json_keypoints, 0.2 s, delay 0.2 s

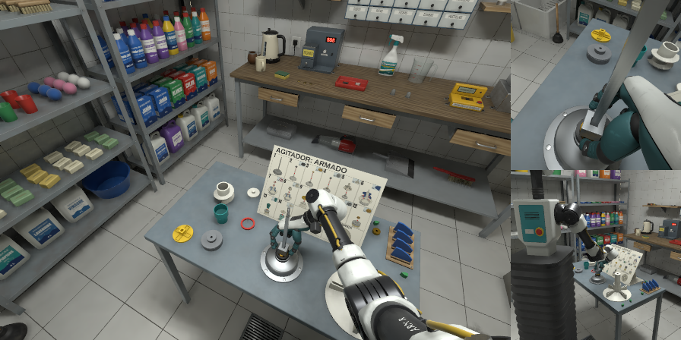R 459 -253 92, -28 29 -92, 72 69 0, 43, tips 15 18 124, 23 76 126, 6 75 125, -10 41 63, -22 40 56. Base. Head -18 42. Camera 71 -30 845, 71 -23 -67, -31 -95 0
{"arm": {"points": [491.8, -287.5, 201.7, 435.7, -274.7, 91.7, 481.3, -230.9, 91.7], "thumb": [14.6, 17.6, 124.3], "index": [23.4, 76.3, 125.7], "middle": [6.3, 75.3, 125.4], "ring": [-10.1, 40.5, 62.5], "little": [-21.7, 39.7, 55.8]}, "base": [0.0, 0.0, 0.000], "head": [-0.313, 0.734]}

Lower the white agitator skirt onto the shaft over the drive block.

{"arm": {"points": [494.1, -288.8, 205.3, 437.2, -276.8, 95.3, 484.5, -231.4, 95.3], "thumb": [14.6, 14.3, 124.4], "index": [23.7, 79.5, 125.5], "middle": [6.3, 79.4, 125.4], "ring": [-10.1, 40.6, 65.4], "little": [-21.1, 40.1, 58.4]}, "base": [-0.1, 0.0, 0.000]}
